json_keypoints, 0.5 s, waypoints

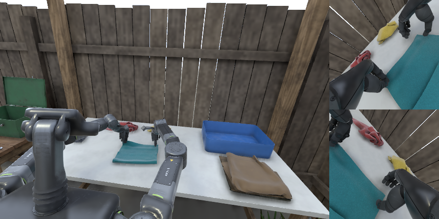R 780 -115 36, 3 1 -100, 93 35 3, 51, tips 14 14 124, 21 79 125, 4 80 125, -13 80 122, -28 82 109. L 736 89 45, 0 0 -100, -96 27 0, 0, tips 13 -43 124, 21 -47 124, 4 -52 126, -13 -47 122, -28 -49 109. Base. Camera -146 -290 641, 93 11 -35, 13 -99 4
{"right": {"points": [775.9, -116.1, 155.9, 746.7, -127.3, 34.8, 812.7, -102.2, 37.2], "thumb": [14.4, 14.0, 123.8], "index": [20.9, 79.5, 125.5], "middle": [4.2, 79.7, 125.2], "ring": [-12.7, 80.1, 122.0], "little": [-27.8, 81.5, 109.1]}, "left": {"points": [736.3, 89.4, 165.2, 726.5, 92.2, 45.2, 745.8, 86.8, 45.2], "thumb": [12.6, -42.9, 124.0], "index": [20.5, -46.8, 124.5], "middle": [3.9, -51.9, 126.1], "ring": [-12.7, -47.0, 121.8], "little": [-27.9, -48.8, 109.4]}, "base": [0.0, 0.0, 0.000]}

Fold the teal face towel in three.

{"right": {"points": [779.2, -114.1, 145.6, 750.5, -124.3, 24.3, 816.9, -100.4, 27.1], "thumb": [15.0, 14.6, 124.8], "index": [20.7, 79.6, 125.3], "middle": [4.4, 79.8, 124.9], "ring": [-12.7, 80.3, 122.0], "little": [-27.7, 81.6, 109.6]}, "left": {"points": [736.3, 89.1, 165.0, 726.6, 91.9, 45.0, 745.8, 86.5, 45.0], "thumb": [17.9, -69.9, 111.1], "index": [19.2, -31.6, 117.1], "middle": [4.7, -41.8, 121.1], "ring": [-12.7, -47.2, 121.7], "little": [-27.8, -49.6, 109.4]}, "base": [0.1, 0.2, 0.000]}
